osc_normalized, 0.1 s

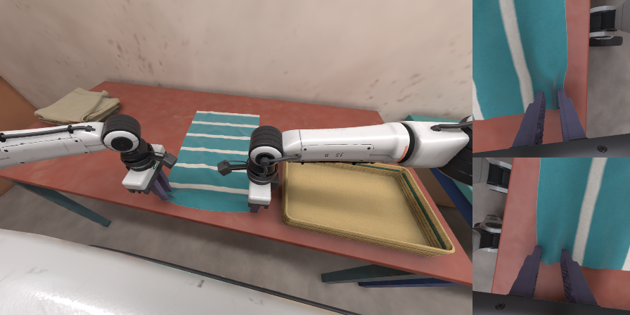R 361 3 814, 0 0 -100, 99 10 0, 30. L 336 294 814, 0 0 -100, -99 -11 0, 20. Base. Head 12 50. Camera 145 16 1288, 63 13 -77, 21 -98 0

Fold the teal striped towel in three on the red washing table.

[0.000, 0.000, 0.000, 0.000, 0.000, 0.000, 0.68, 0.000, 0.000, 0.000, 0.000, 0.000, 0.000, 0.69, 0.000, 0.000, 0.000, 0.000, 0.000]
